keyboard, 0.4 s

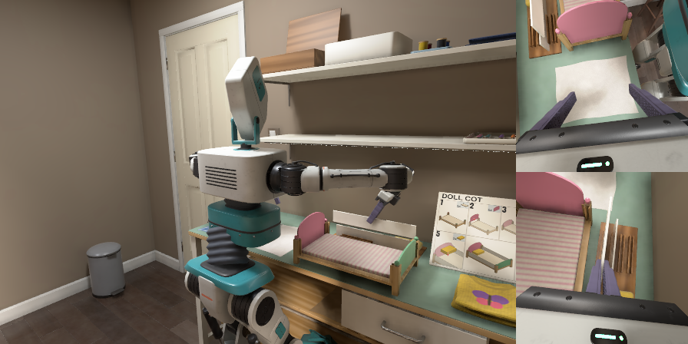R 483 475 1325, -37 87 33, 66 0 75, 5. L 36 433 1468, 31 91 -29, -67 0 -74, 128. Base. Camera 610, -1 18 98, 100 4 0

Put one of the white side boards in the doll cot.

R> a28 r38 s39 q2 x5
